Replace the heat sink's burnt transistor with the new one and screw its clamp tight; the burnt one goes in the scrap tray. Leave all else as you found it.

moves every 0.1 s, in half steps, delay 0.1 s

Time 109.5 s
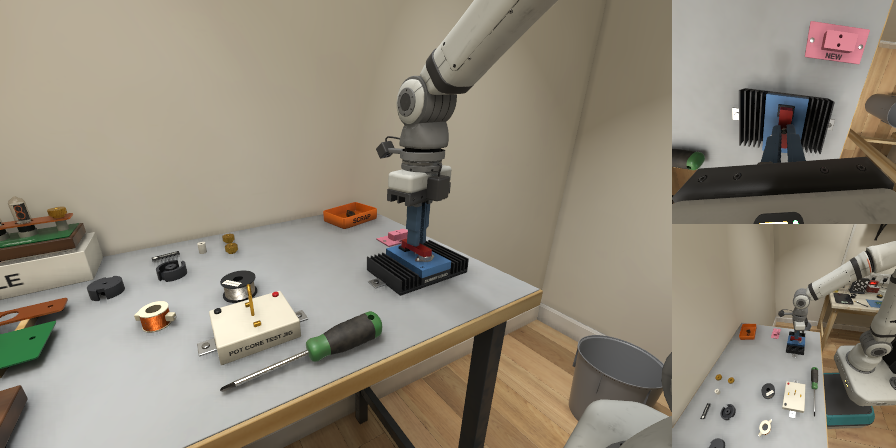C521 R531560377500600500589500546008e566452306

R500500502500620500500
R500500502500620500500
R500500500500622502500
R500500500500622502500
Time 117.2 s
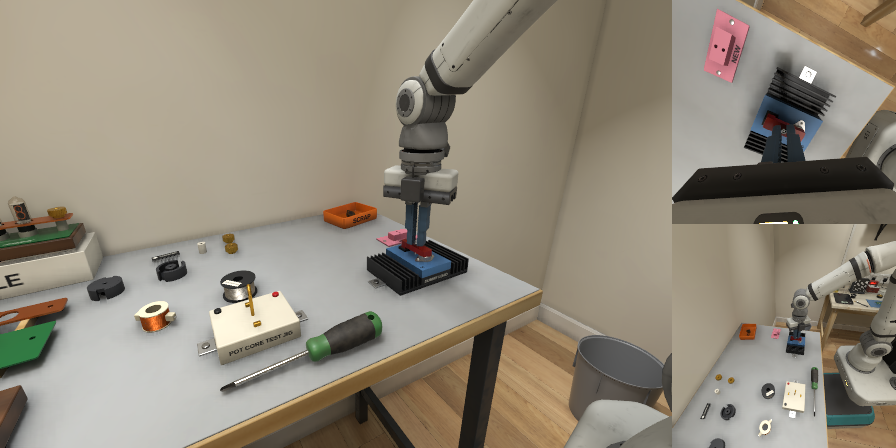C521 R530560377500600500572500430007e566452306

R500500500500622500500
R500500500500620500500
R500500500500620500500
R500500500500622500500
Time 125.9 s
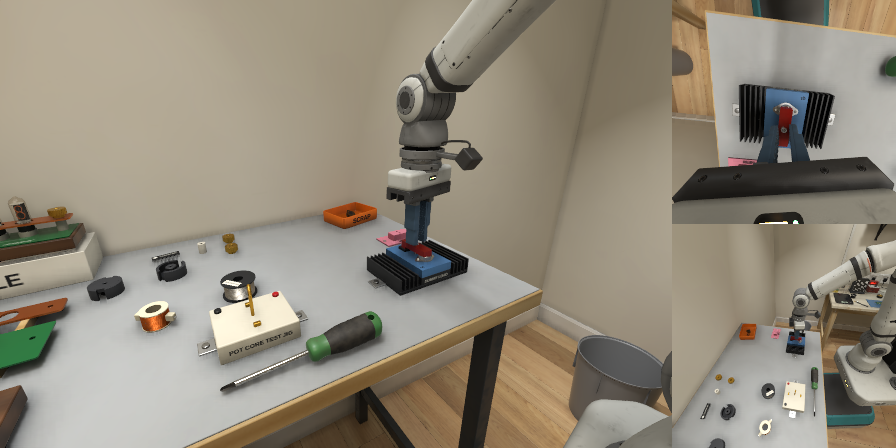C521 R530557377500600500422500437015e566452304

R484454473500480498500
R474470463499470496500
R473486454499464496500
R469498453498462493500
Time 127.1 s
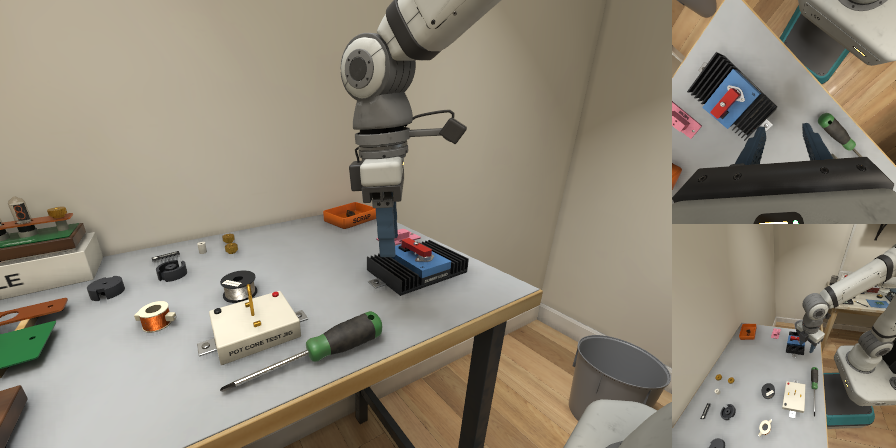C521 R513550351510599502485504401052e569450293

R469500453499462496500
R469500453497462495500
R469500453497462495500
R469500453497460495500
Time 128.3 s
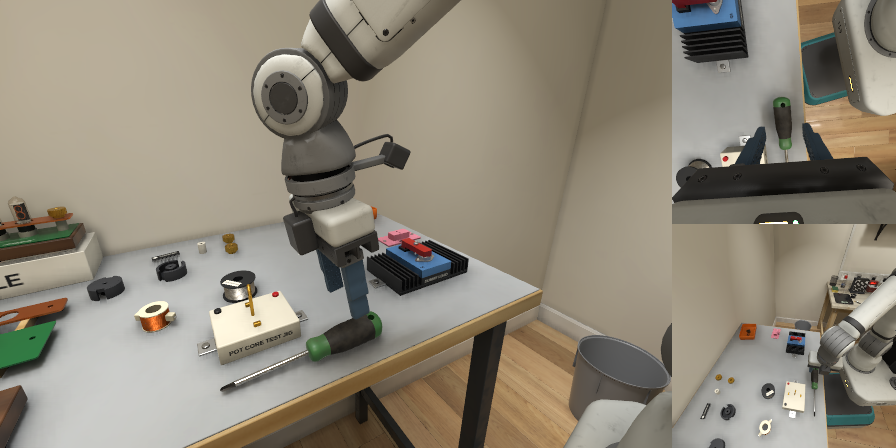C521 R498559329516598508546500411052e561451294

hold
hold
hold
hold
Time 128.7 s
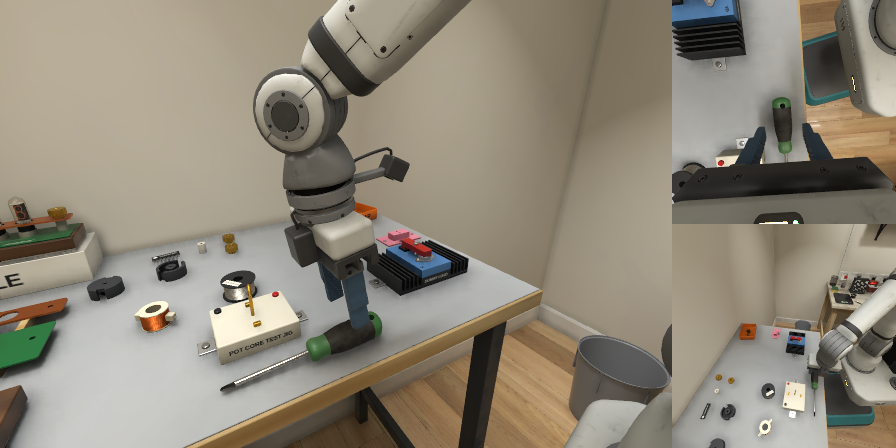C521 R498560330516598508546500411052e561451294

R500518502
R499538504500502502500
R499552504
R500552502
R500544500
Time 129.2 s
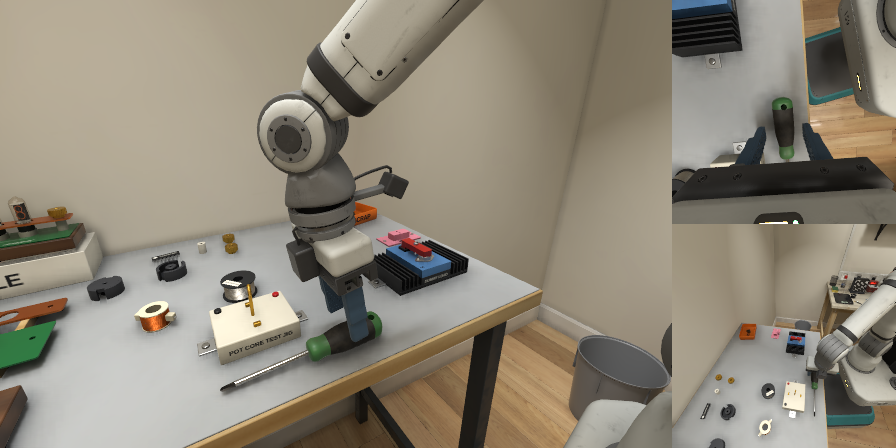C521 R498566330515599508545500411052e557452296

R500532500
R500516500
hold
hold
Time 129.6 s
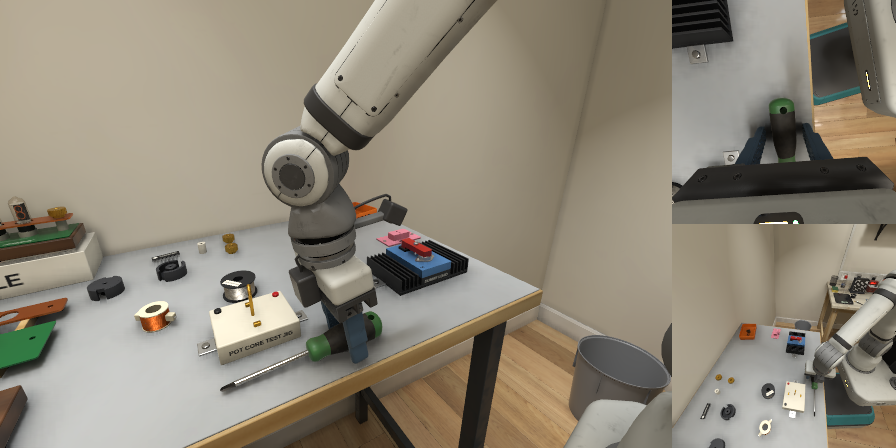C521 R498573330515599508545500411052e553453298

R502500500500500500460
R502500500500500500460
R500500500500500500460
R500500500500500500460
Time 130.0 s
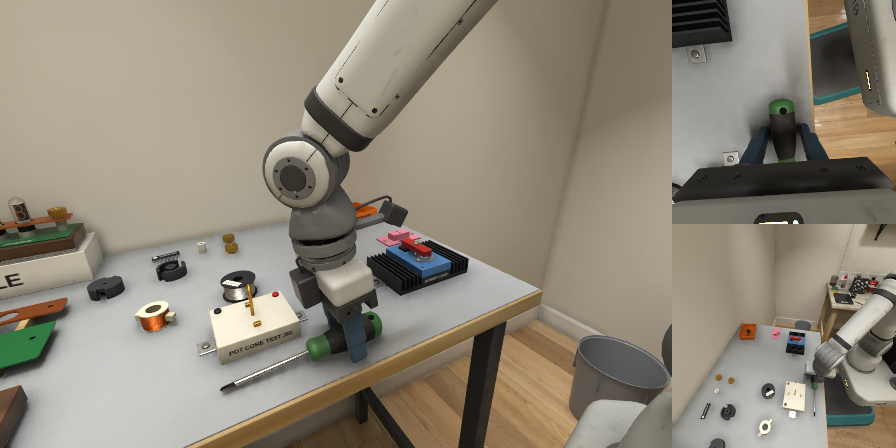C521 R498573330515599508545500411036e553453298

hold
hold
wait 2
R501480502503500505500
R504460507505500512500
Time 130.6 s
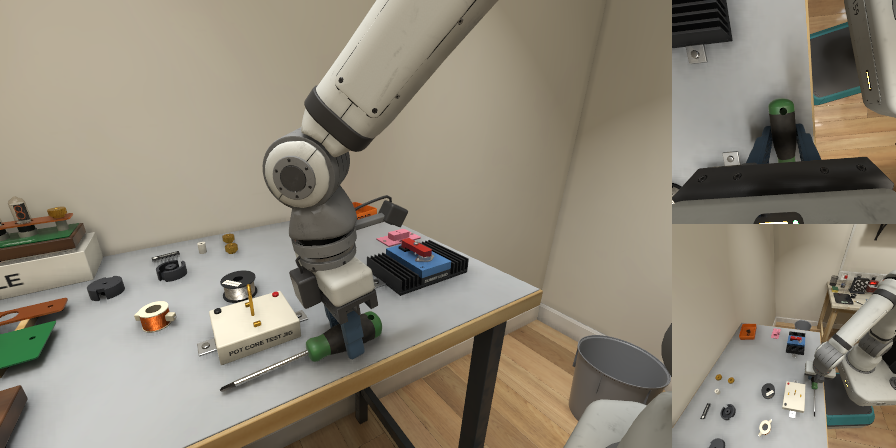C521 R498573330515599508545500411033e553453298

R509444521510500519500
R515442539514498524500
R517446562520494528500
R521448578524492529500
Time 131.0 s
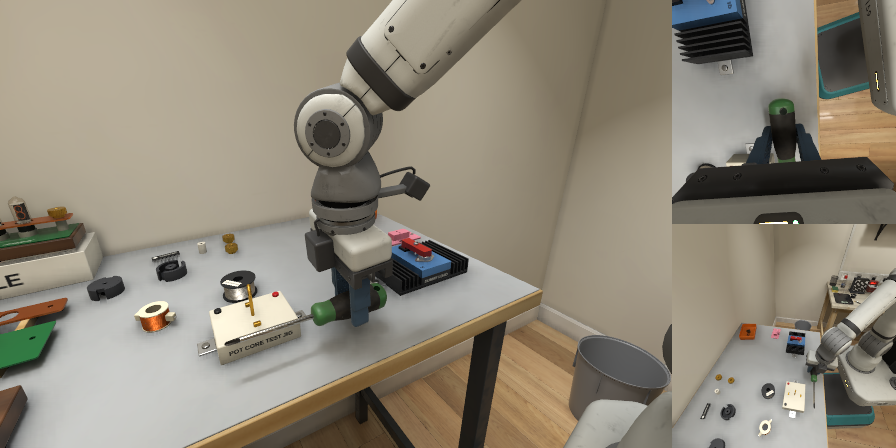C521 R500563336501599515545513412033e565451293

R519456587527488523500
R517460589530486520500
R513464588530482518500
R509464585531480516500
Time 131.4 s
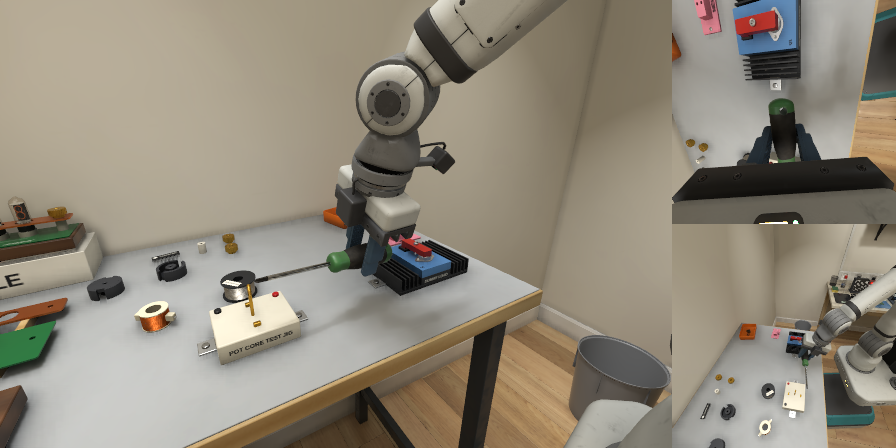C521 R504553355481592534549539422033e578450286

R506464580532480512500
R503464577535480509500
R500462572535478507500
R499460568533478506500
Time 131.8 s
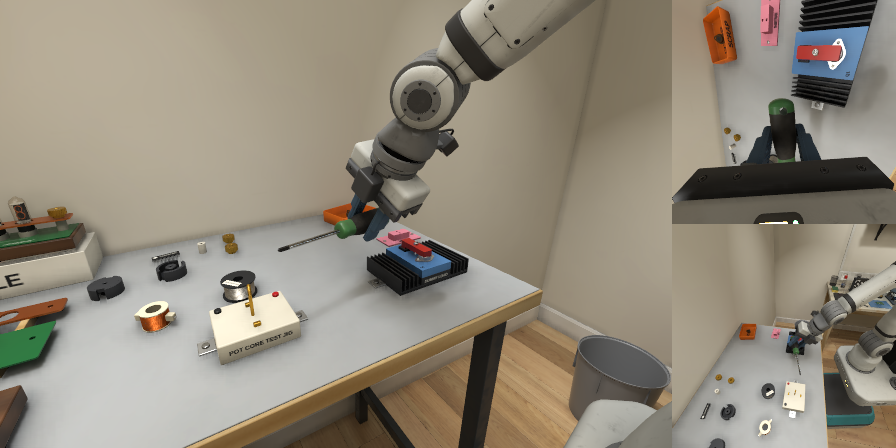C521 R505546370469581550556558441033e579450284

R496458563532478504500
R495458559532478502500
R494458554532476502500
R495458550532478502500
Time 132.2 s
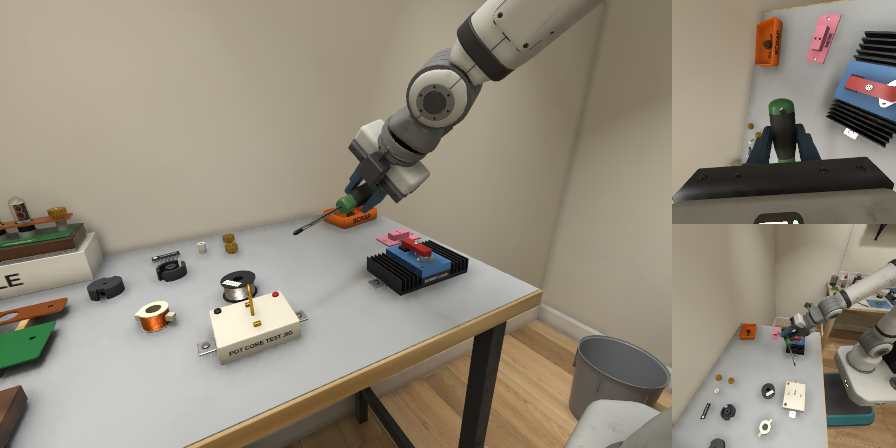C521 R504538382458568561562570465033e578450284

R494456546533478500500
R492456541533478498500
R491456537533478498500
R491456535533478498500
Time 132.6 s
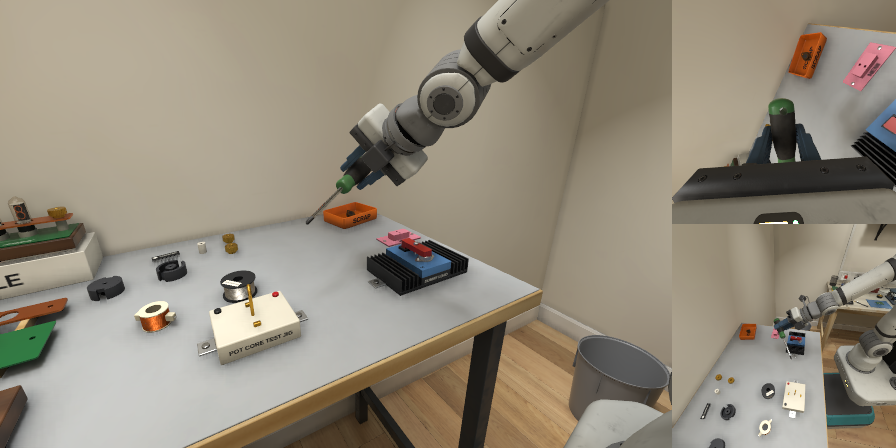C521 R503531390450555567566574488033e577450284

R490456531533478498500
R491458527532478498500
R490458522532478496500
R489460520532478496500
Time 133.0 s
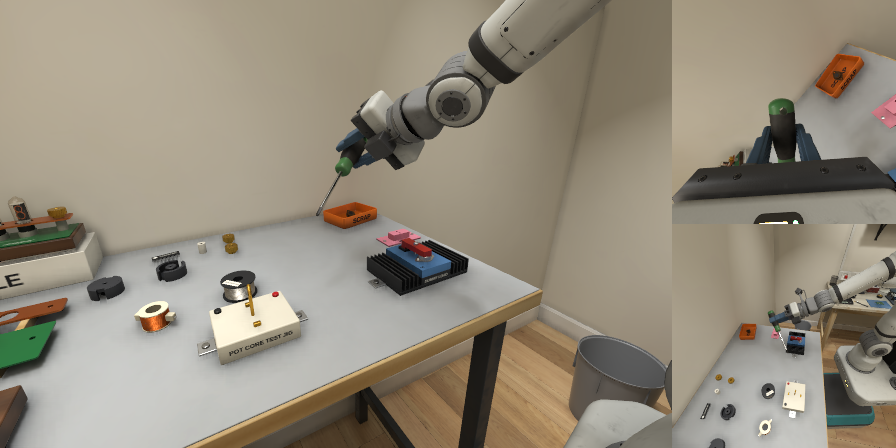C521 R501521396439539569567572519033e576450286

R490462516534480496500
R491464512534480496500
R491466510534480496500
R492466508532478496500
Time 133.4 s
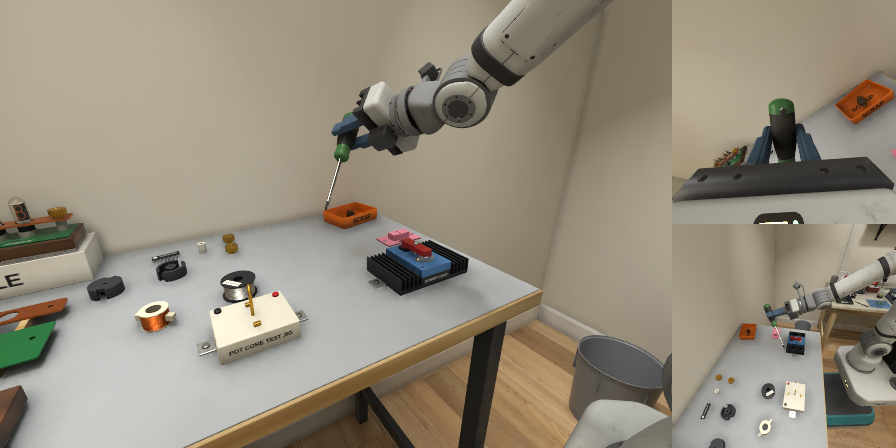C521 R499515398431527567565564541033e575450288

R495470505532478496500
R495472503532480496500
R498476501534480496500
R498478501534480496500
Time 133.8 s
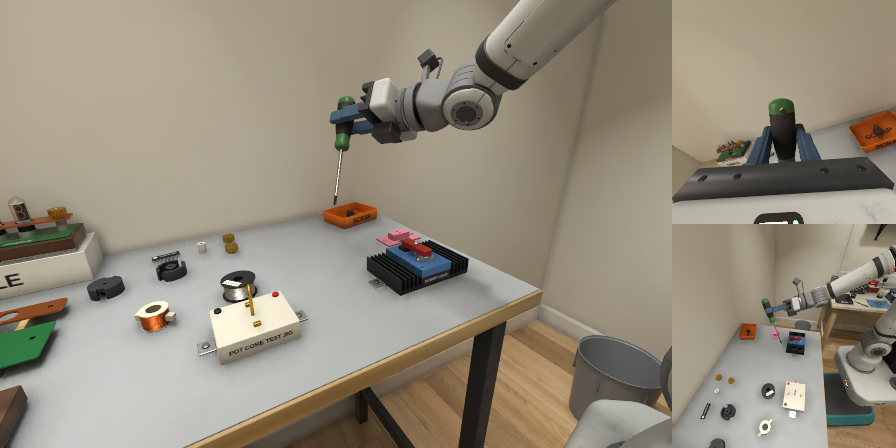C521 R497509400421513560558548566033e573450292

R502482500534480496500
R502486499534480496500
R506490501534480496500
R510494502533480498500
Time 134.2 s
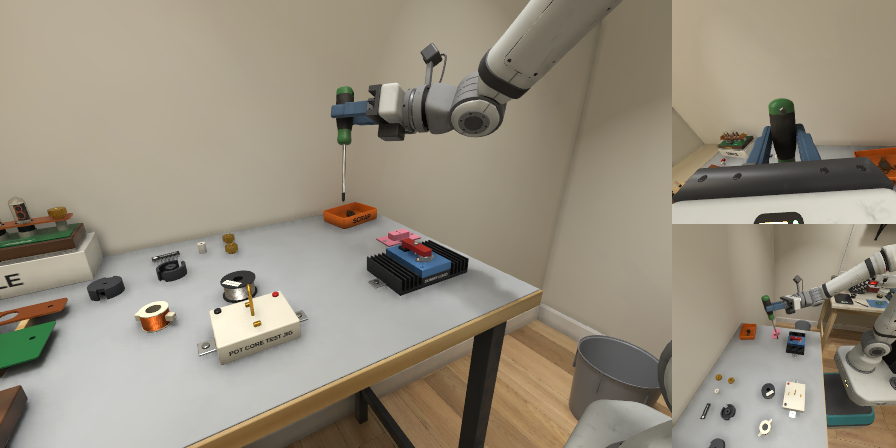C521 R498506399414503550549528582033e572451297

R515500508533480498500
R520508511533480500500
R528522520531480502500
R533536525528480503500
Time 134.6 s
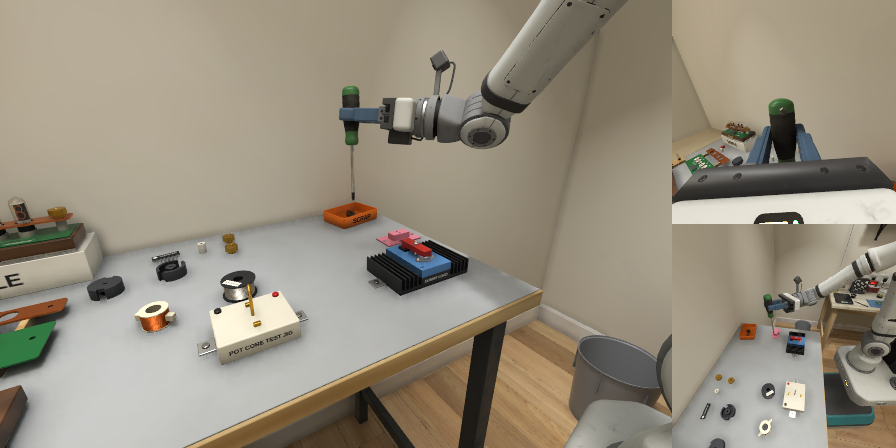C521 R502507402407493537537508593033e570452309

R529542524520484503500
R516538517510488502500
R507524506
hold
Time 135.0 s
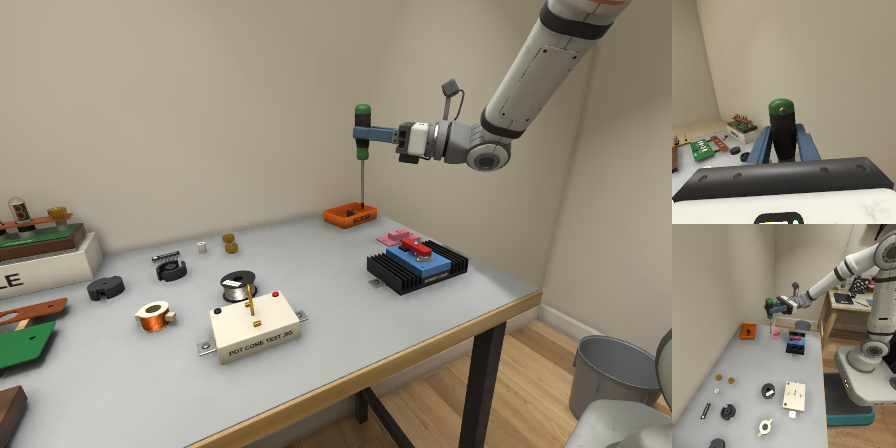C521 R506515405405488528528500596033e570456322

hold
hold
hold
B497500500
B487500500
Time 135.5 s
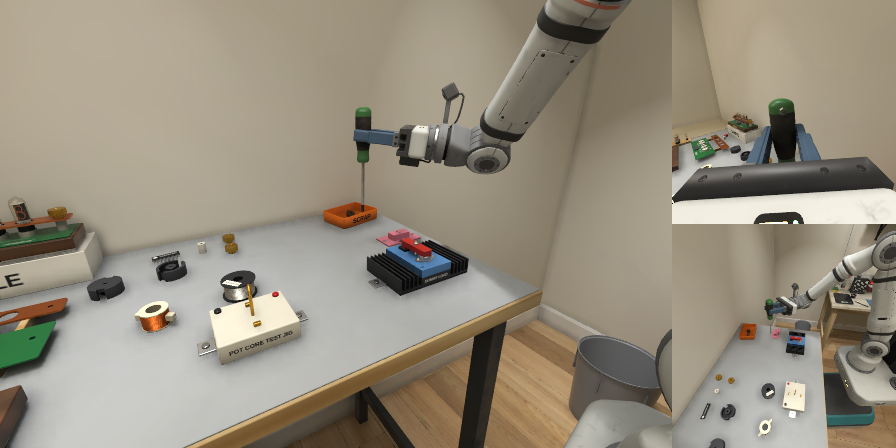C521 R506515405405489528528500596033e570456322

B474500500
B462500500
B453500500
B448500500
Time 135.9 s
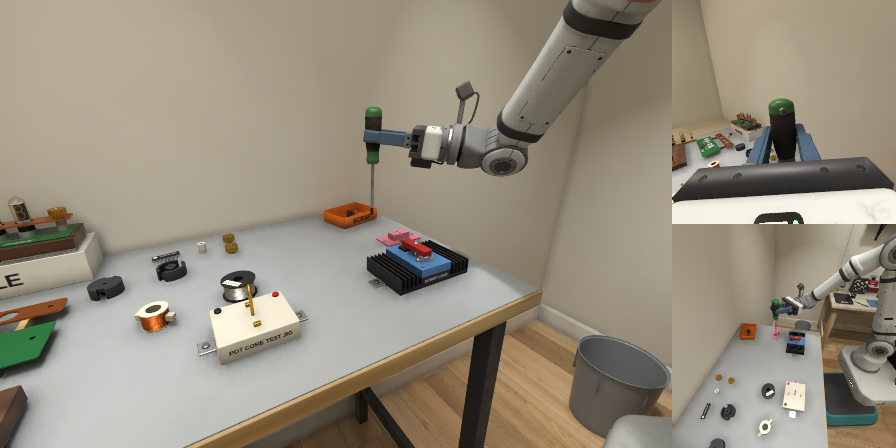C521 R511515398405489528528500596033e576456315

B448500500
B453500500
B462500500
B474500500
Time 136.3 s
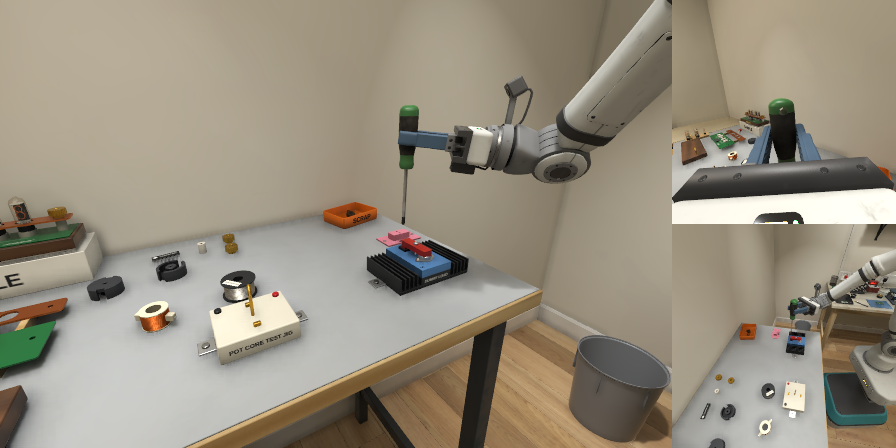C521 R525515381405489528528500596033e590456297

hold
hold
hold
hold
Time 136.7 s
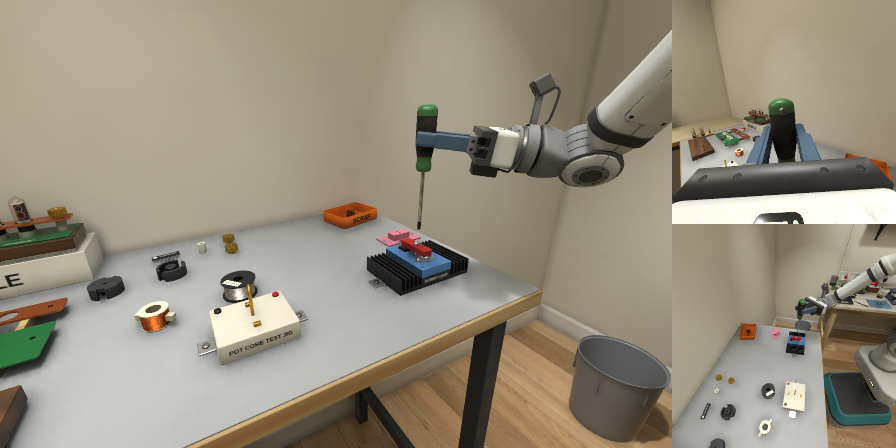C521 R528515377405489528528500596033e592456295

hold
hold
R501508496
R502514490
